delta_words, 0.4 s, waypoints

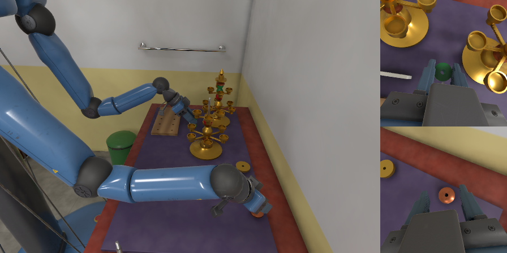R 212 512 405, 56 74 37, 55 0 -84, 58. L 27 505 856, 67 75 -2, -5 1 -100, 33. Base. Camera 596, 1 54 84, 100 -2 0

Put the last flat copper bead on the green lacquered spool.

R right 0 L right 16 up 139 near 42 cw 2 close 33 B500500500
